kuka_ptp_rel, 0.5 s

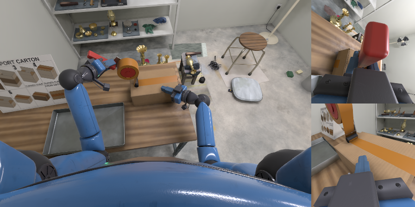R joints 2 -1 97 70 -63 -76, 543 -46 141, 51 82 -25, 85 -53 1, 0. L joints 14 7 128 32 -82 26, 577 217 297, 80 -35 -49, 10 -73 68, 26. Torso joints 729. Base. Head 0 62. Camera 91 0 806, 47 0 -88, 0 -100 0

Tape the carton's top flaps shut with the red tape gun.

R: PTP_REL {A1 0.06, A2 -0.04, A3 0.05, A4 0.04, A5 -0.05, A6 -0.03}
L: PTP_REL {A1 8.32, A2 -0.77, A3 -2.58, A4 9.42, A5 0.40, A6 -3.58}
L: GRIP(0.0)
